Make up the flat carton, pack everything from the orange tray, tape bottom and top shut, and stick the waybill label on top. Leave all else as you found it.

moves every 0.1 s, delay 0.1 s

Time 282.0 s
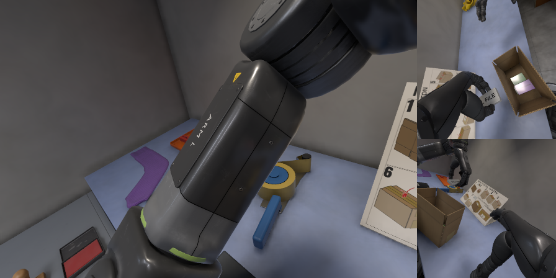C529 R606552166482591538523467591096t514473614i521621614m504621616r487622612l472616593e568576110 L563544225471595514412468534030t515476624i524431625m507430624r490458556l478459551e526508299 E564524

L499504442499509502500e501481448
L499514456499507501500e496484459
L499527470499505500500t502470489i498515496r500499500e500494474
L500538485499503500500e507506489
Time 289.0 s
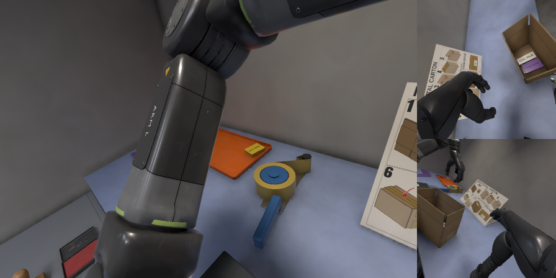C529 R606551166482591538523467591096t514473614i521621614m504621616r487622612l472616593e568576110 L549548267474595514406471516044t515483624i523423625m506423625r490460566l479460559e496506328 E564524

L479507570503491498500e453525538
L477508569503491497500e452529534
L476509568503491497500e453532529
L476510568503491498500e452535525
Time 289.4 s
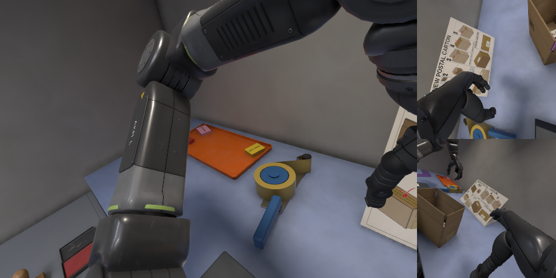C529 R607551166482591538523467591096t514473614i521621614m504621616r487622612l472616593e568577109 L541552292475596514403474505044t515483624i523423625m506423625r490460566l479460559e477518342 E564524

L475510568503491498500e452537520
L474511567503491498500e452538515
L472512567503491497500
L471512566503491497500
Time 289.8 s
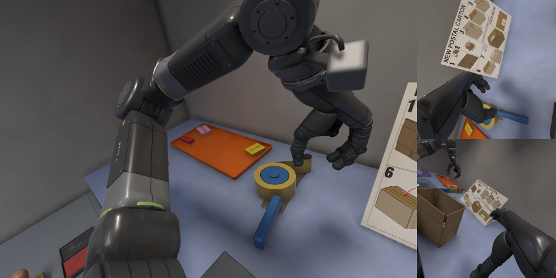C530 R607552166482591538523467591096t514473614i521621614m504621616r487622612l472616593e568577109 L530557322477596514403478490044t515483624i523423625m506423625r490460566l479460559e457534349 E564524

L470513565503490498500
L470514565503490498500
L469514564503491498500
L468514564504491498500
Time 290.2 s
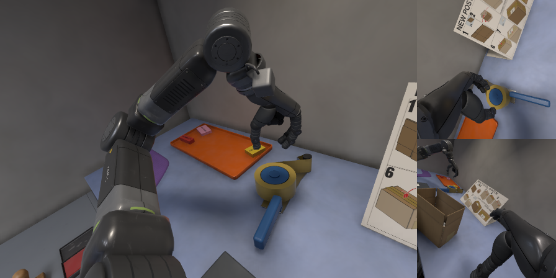C530 R607551166482591538523467591096t514473614i521621614m504621616r487622612l472616593e568577109 L520562345478597513404481478044t515483624i523423625m506423625r490460566l479460559e442551349 E564524

L466514563504491498500
L466513563503491497500
L465513562503491497500
L464513562503491498500
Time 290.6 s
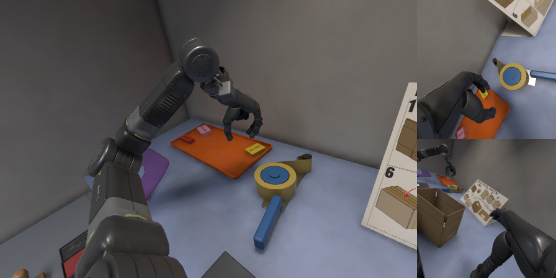C530 R607551165482591538523467591096t514473614i521621614m504621616r487622612l472616593e569576109 L505569374480597514408486464044t515483624i523423625m506423625r490460566l479460559e431562345 E564524

L463514561504491498500
L461514561504490497500e489513492
L460514560504490497500e492512494
L460513559503491497500e497509497
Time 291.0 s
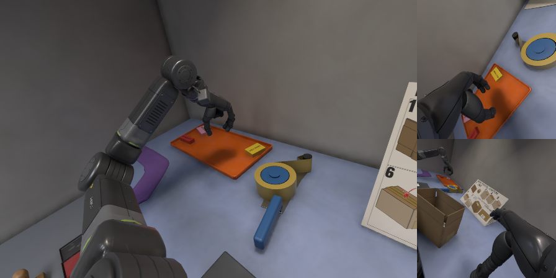C530 R607551165482591538523467591096t514473614i521621614m504621616r487622612l472616593e569576109 L491575395481597515412490453044t515483624i523423625m506423625r490460566l479460559e426567341 E564524

L460513559503491498500
L459513559503491498500
L458513559504491498500
L458512558504491498500
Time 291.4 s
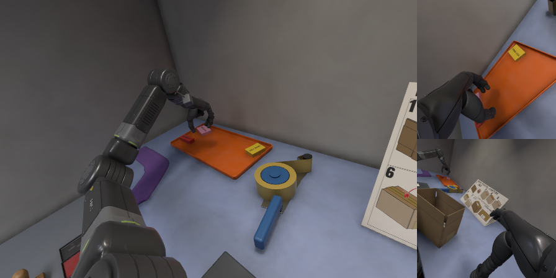C530 R607551165482591538523467591096t514473614i521621614m504621616r487622612l472616593e569576109 L475581419483597515419494442044t515483624i523423625m506423625r490460566l479460559e426567341 E564524

L459512558504490498500
L462513555504491498500
L470515544504493498500
L480516530503495499500
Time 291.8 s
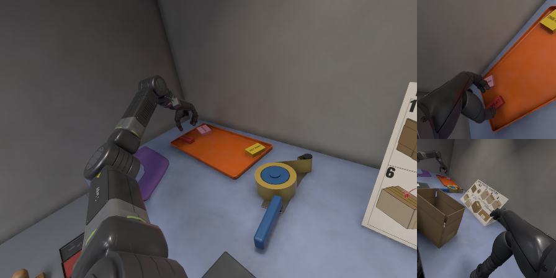C530 R607551165482591538523467591096t514473614i521621614m504621616r487622612l472616593e569576109 L458589441484597516426499432044t515483624i523423625m506423625r490460566l479460559e433560345 E564524

L491510515
hold
hold
hold
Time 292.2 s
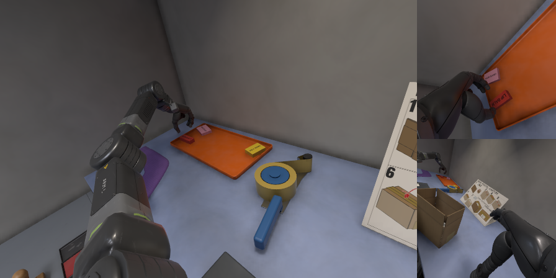C530 R607551165482591538523467591096t514473614i521621614m504621616r487622612l472616593e569576109 L457591444484597517427500431044t515483624i523423625m506423625r490460566l479460559e436559346 E564524

hold
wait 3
L501498498
L501497498
hold
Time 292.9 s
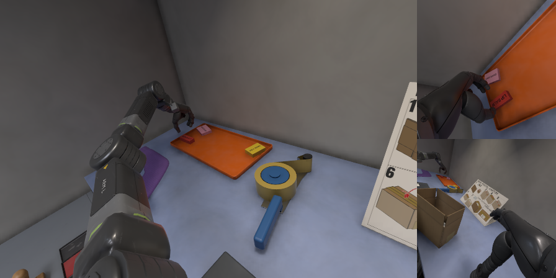C530 R607551165482591538523467591096t514473614i521621614m504621616r487622612l472616593e569576109 L457590444484597517427500431044t515483624i523423625m506423625r490460566l479460559e435559346 E564524

L501498499
hold
hold
L500512500500500499500
L500525500
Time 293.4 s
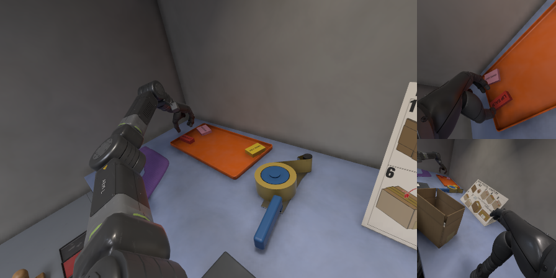C530 R607551165482591538523467591096t514473614i521621614m504621616r487622612l472616593e569576109 L458592444484597517427500431044t515483624i523423625m506423625r490460566l479460559e435559346 E564524

L500530500499500499500
L500524500
L500519500
L500516499
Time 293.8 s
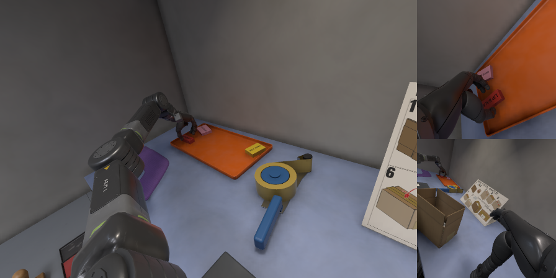C530 R607551165482591538523467591096t514473614i521621614m504621616r487622612l472616593e569576109 L458604444485597516427500431044t515483624i523423625m506423625r490460566l479460559e434561346 E564524

L500509499
hold
L500499499
Lt500498500i500503500m500502500
Lt500492500i500508500m500508500
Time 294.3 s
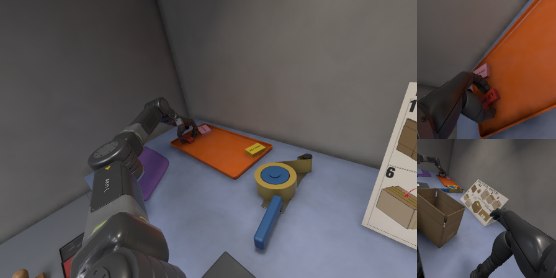C530 R607551165482591538523467591096t514473614i521621614m504621616r487622612l472616593e569576109 L458605444485598516427500431043t515482624i523424625m506424625r490460566l479460559e433561346 E564524

Lt500489500i500512500m500512500
Lt500489500i500512500m500512500
Lt500498500i500502500m500501500
Lt501488496i499504498m500504497r500500498l500500499
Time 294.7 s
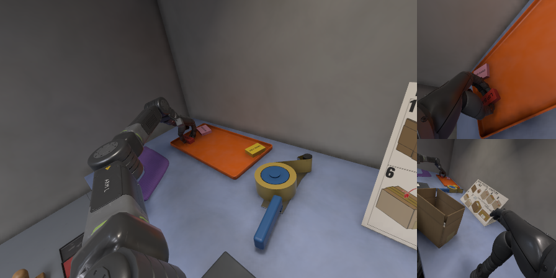C530 R607551165482591538523467591096t514473614i521621614m504621616r487622612l472616593e569576109 L458605444485598516427500431025t515474625i524434626m506434626r490460566l479460559e433561346 E564524

Lt502476491i499510496m499509495r500500497l500500497
Lt503470488i498514495m499514494r500500497
Lt503473490r500500497l501500498
Lt503473489i498516495m500515494r500500497l501499498
Lr500500497l501499498
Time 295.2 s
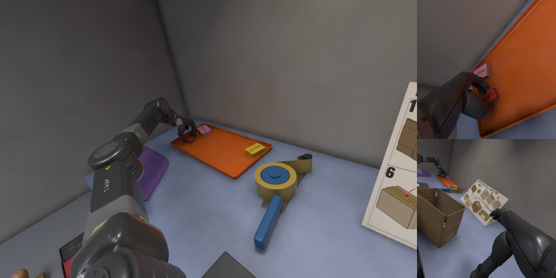C530 R607551165482591538523467591096t514473614i521621614m504621616r487622612l472616593e569576109 L458606444485598516427500431022t515471623i523434625m506434624r490460562l479460556e433561345 E564524

Lr500500497l500500498
Lr500499497l500500498
hold
L500487499r500499498l500499498
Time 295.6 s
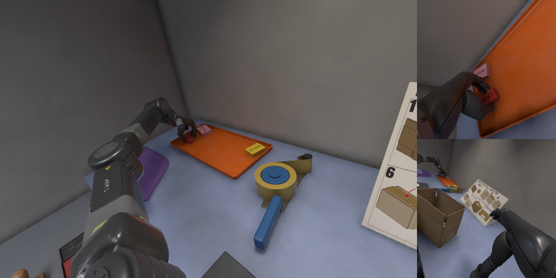C530 R607551165482591538523467591096t514473614i521621614m504621616r487622612l472616593e569576109 L458606444485598516427500431022t515471623i523434625m507434624r490459558l479460553e433561345 E564524

L500467499
L506455493500501500500
L513456482499503501500r499499499l500499499
L521464470499505502500
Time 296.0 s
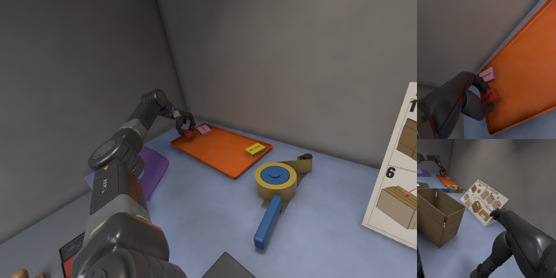C530 R607551165482591538523467591096t514473614i521621614m504621616r487622612l472616593e569576109 L459593442485598516427500432022t515471623i523434625m507434624r490459557l479459552e433560345 E564524

L528471460499506502500
L534477451498508502500e484514489
L539480445497509502500e488512492
L542482442497510503500e492510494
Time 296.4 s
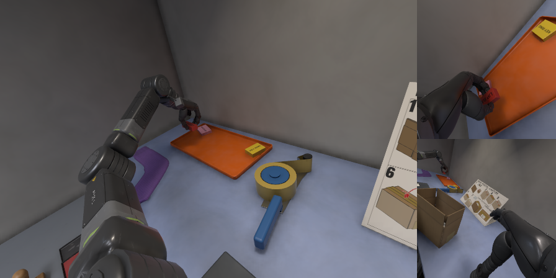C530 R607551165482591537523467591096t514473614i521621614m504621616r487622612l472616593e569576109 L471582426484597516421497439022t515471623i523434625m507434624r490458556l478458551e426565341 E564524

L543483441497510503500e496505497
L543484440497510503500
L542484440496510502500
L541484439496510502500
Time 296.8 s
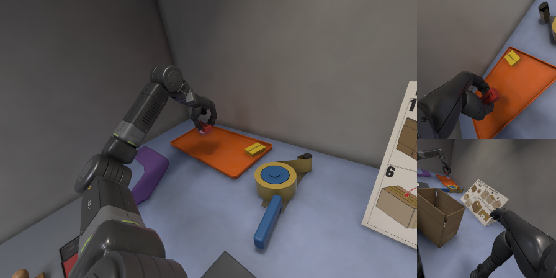C530 R607551165482591538523467591096t514473614i521621614m504621616r487622612l472616593e568576109 L489575399482597516413491452022t515471623i523434625m507434624r490458556l478458551e425566341 E564524

L539484439496510502500
L538484439497510503500
L537484438496510503500
L536483437496510503500
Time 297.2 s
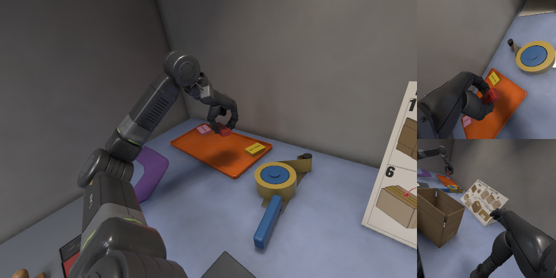C530 R607551165482591538523467591096t514473614i521621614m504621616r487622612l472616593e568576109 L504568375480597515408487464022t515471623i523434625m507434624r490458556l478458551e429562344 E564524

L535484436496510502500
L533484436497510502500
L532484435497510503500e531474510
L531483433496510503500e534469509
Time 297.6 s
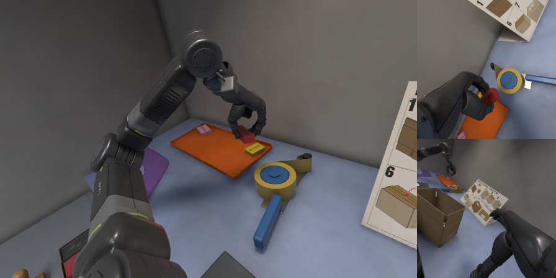C530 R607551165482591538523467591096t514473614i521621614m504621616r487622612l472616593e568576109 L515563353479597515404483476022t515471623i523434625m507434624r490458556l478458551e440554348 E564524

L529483433496510503500e537465507
L527485433496510503500e540465504
L526485433497510503500e543463501
L524485432497510503500e546462497
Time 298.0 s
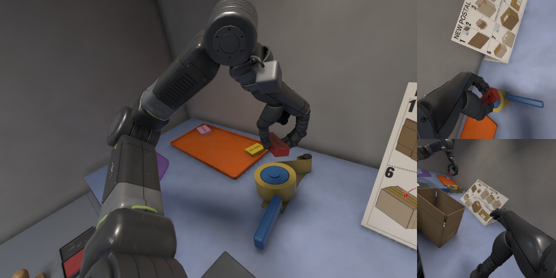C530 R607551165482591538523467591096t514473614i521621614m504621616r487622612l472616593e568576109 L527556326477596515403478489022t515471623i523434625m507434624r490458556l478458551e456539350 E564524

L523485431496510503500e548461492
L522487431496509503500e549462487
L520488431496509502500e550463481
L519488430497510502500e550465477
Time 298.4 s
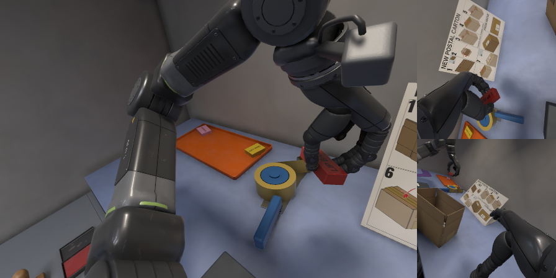C530 R607552166482591538523467591096t514473614i521621614m504621616r487622612l472616593e568576109 L536551299475596515403474503022t515471623i523434625m507434624r490458556l478458551e476524345 E564524

L517489430497510502500e550467472
L516490430496510503500e548469467
L514490429496510503500
L513491429496510503500
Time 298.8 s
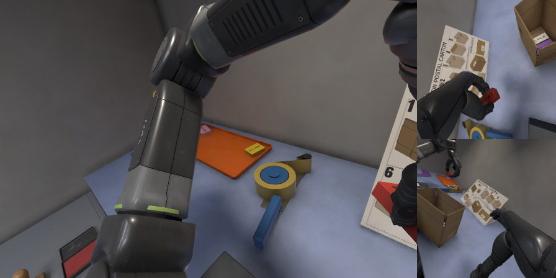C529 R607552166482591538523467591096t514473614i521621614m504621616r487622612l472616593e568576109 L543547271473595515406471517022t515471623i523434625m507434624r490458556l478458551e495511332 E564524

L511492428497509502500
L511493428497509502500e540480449
L510493428497510502500e536483446
L510494431497510503500e533488446
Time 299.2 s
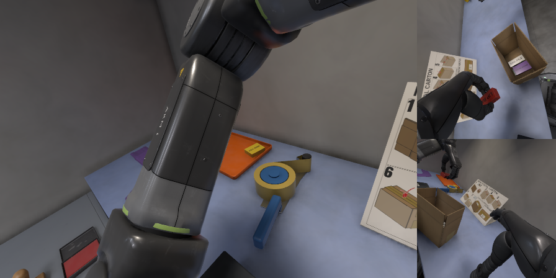C529 R606552166482591538523467591096t514473614i521621614m504621616r487622612l472616593e568576110 L547544242472595516410468530022t515471623i523434625m507434624r490458556l478458551e511502312 E564524

L510496434497509502500e530493446
L509503442497507502500e526499452
L507513453497506501500e520502462
L504526468498504501500e510500474
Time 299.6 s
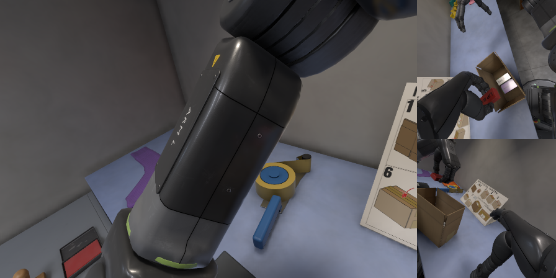C529 R606552166482591538523467591096t514473614i521621614m504621616r487622612l472616593e568576110 L551545216470594517416466542022t515471623i523434625m507434624r490458556l478458551e522501293 E564524

L502540484498502500500e506502488
L500550495499501500500e508507497
L500554501e512512501
L499553501e515515500
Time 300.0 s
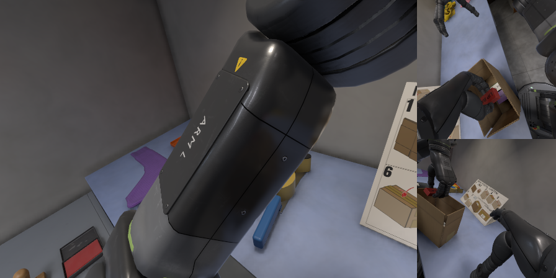C529 R606551166482591538523467591096t514473614i521621614m504621616r487622612l472616593e568576110 L553564210470594517418465545022t515471623i523434625m507434624r490458556l478458551e525503290 E564524

L499552501e518519499
L499548500e517519497
L499544501e518522499
L499531501e517523500
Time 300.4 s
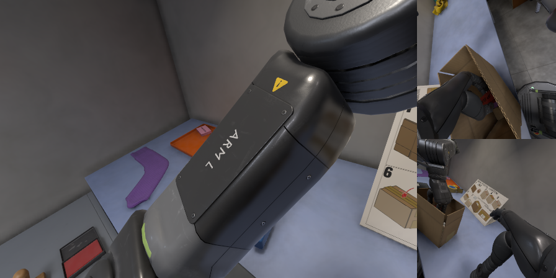C529 R606552166482591538523467591096t514473614i521621614m504621616r487622612l472616593e568576110 L553584210470594517418466545022t515471623i523434625m507434624r490458556l478458551e532511290 E564524

L498515500e511515500
hold
hold
hold
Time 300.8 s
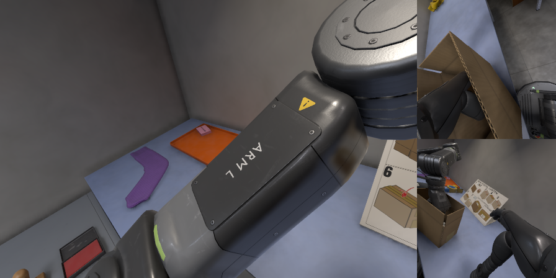C529 R606551166482591538523467591096t514473614i521621614m504621616r487622612l472616593e568576110 L552589210470594516417466545022t515471623i523434625m507434624r490458556l478458551e535515290 E564524

L499499501
hold
L499499502
L498500502
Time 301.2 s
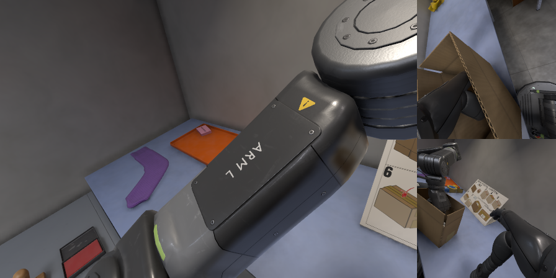C529 R606552166482591538523467591096t514473614i521621614m504621616r487622612l472616593e568576110 L552589210470594516417466545022t515471623i523434625m507434624r490458556l478458551e534515290 E564524

hold
hold
hold
L499508501e506509500
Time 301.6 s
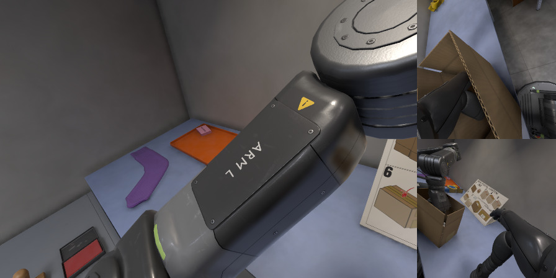C529 R606552166482591538523467591096t514473614i521621614m504621616r487622612l472616593e568576110 L552589210470594516417466545022t515471623i523434625m507434624r490458556l478458551e534515291 E564524

L499516501e512520502
L499514501e510516499
L499505500e505508500
Le501501498
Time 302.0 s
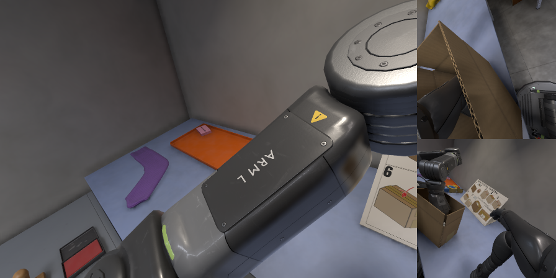C529 R606552166482591538523467591096t514473614i521621614m504621616r487622612l472616593e568576110 L552594210470594516417466545022t515471623i523434625m507434624r490458556l478458551e538520291 E564524

hold
hold
Lt502486496i500508498m499508497
Lt501500500i500501500m500501500
Lt500501500i500499500m500499500
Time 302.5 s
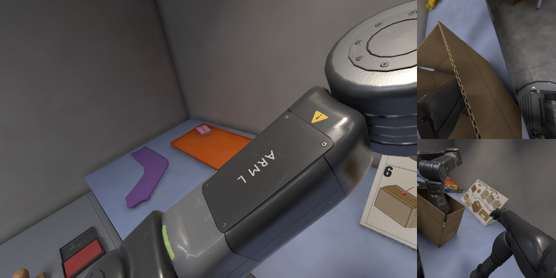C529 R606551166482591538523467591096t514473614i521621614m504621616r487622612l472616593e568576110 L552594210470594516417466545024t516472624i524434625m507434624r490458556l478458551e538520291 E564524

Lt500501500i499498500m500498500
Li500498500m500498500
Lt500501500i500497500m500497500
Lt499506500i500495500m500495500r500500503l501502502
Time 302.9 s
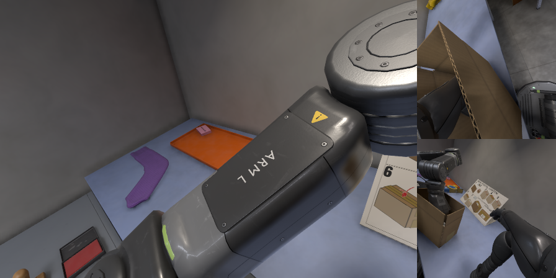C529 R606551166482591538523467591096t514473614i521621614m504621616r487622612l472616593e568576110 L552594210470594516417466545028t516474624i523431625m507431625r490458556l478458551e538520291 E564524

Lt499505500r500501504l500501502
Li500498500m499498500r501503504l501502506
Lr500501505l500501504
L499490501r500500504
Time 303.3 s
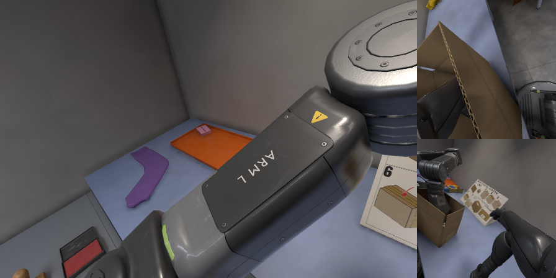C529 R606551166482591538523467591096t514473614i521621614m504621616r487622612l472616593e568576110 L552594210470594516417466545037t515479624i523427625m507427625r490460561l479460555e538520291 E564524

L499475501r500499503l500500502
L498459500r500500502
L498449500r500500502l500500502e487480500
L498443501e478468498
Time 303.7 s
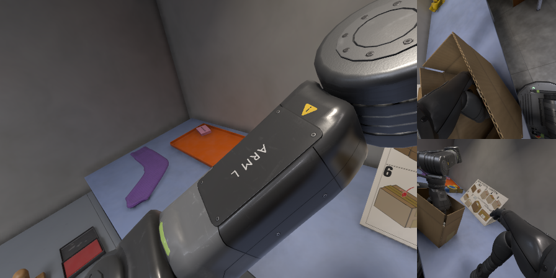C529 R606551166482591538523467591096t514473614i521621614m504621616r487622612l472616593e568576110 L552582210470594516417466545037t515479624i523427625m506427625r490460565l478460558e534515292 E564524

L498440501e470460493
L498438500e471464492
L498439501l501501501e473470491
L497446509500499500500t500507500i500493500m500493500e476477497
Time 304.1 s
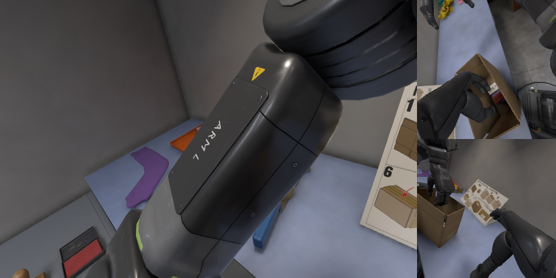C529 R606551166482591538523467591096t514473614i521621614m504621616r487622612l472616593e568576110 L552559210470594516417466545037t515479624i523427625m506427625r490460566l478460559e523501290 E564524

L495458521501497499500t500513500i500488500m500488500e479484508
L492473537503495499500t500512500i500489500m500488500e480492522
L490486552504493499500e477496534
L488497563505492499500e477504544
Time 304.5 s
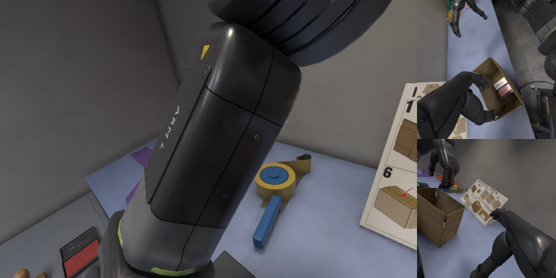C529 R606552166482591538523467591096t514473614i521621614m504621616r487622612l472616593e568577110 L551544221471594517415466540061t515491624i523415625m506415625r490460566l479461560e513497299 E564524

L487502569506491498500i500499500e480513550
L487506572506491498500
L487506573506491498500
L486507572506491498500
